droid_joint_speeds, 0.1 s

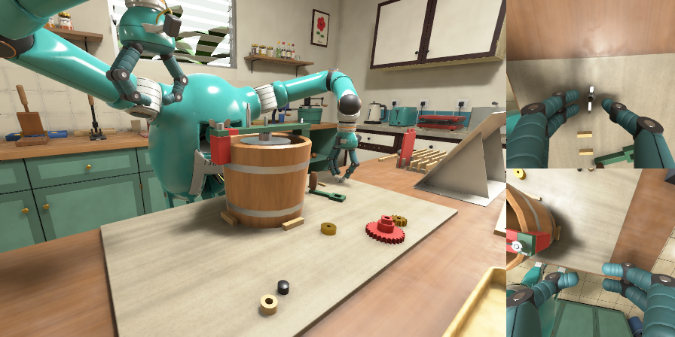R joints 129 88 -70 107 -63 109 -54, 431 -284 287, -2 -1 -100, 29 -96 0, 29, tips 0 -24 129, 12 22 131, -12 23 131. L joints 124 98 -109 124 -84 69 41, 417 335 49, 1 -1 -100, 99 -11 1, 31, tips 0 25 145, 12 -24 147, -12 -24 147. Torso joints 385. Base. Camera 889 -399 296, -78 56 -28, 59 81 0

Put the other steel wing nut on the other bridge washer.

[0.00, 0.00, 0.00, 0.00, 0.00, 0.00, 0.00, 0.77, 0.000, 0.000, 0.000, 0.000, 0.000, 0.000, 0.000, 0.000, 0.000, -0.16, -0.07, -0.04, -0.02, -0.13, -0.17, 0.01, 0.75, 0.000, 0.000, 0.000, 0.000, 0.000, 0.000, 0.000, 0.000, 0.000, 0.000, 0.000, 0.000, 0.00]
